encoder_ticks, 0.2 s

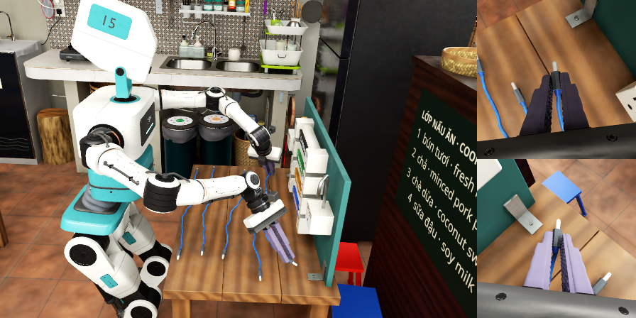R joints 89 44 -102 90 -131 73 -69, 639 -332 76, 53 -34 -78, -74 -63 -23, 12. L joints 92 16 -104 71 -113 95 -54, 601 209 82, 23 50 -83, 94 -35 5, 12. Torso joints 309. Base. Camera 493 -1317 885, -2 90 -44, 100 4 4
3060,2547,886,3074,555,2884,1267,12,3092,2225,866,2851,765,3134,1438,12,309,0,0,2048

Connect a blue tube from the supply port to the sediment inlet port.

3070,2569,902,3170,520,2861,1293,0,3140,2324,873,2981,755,3108,1380,0,309,0,0,2048
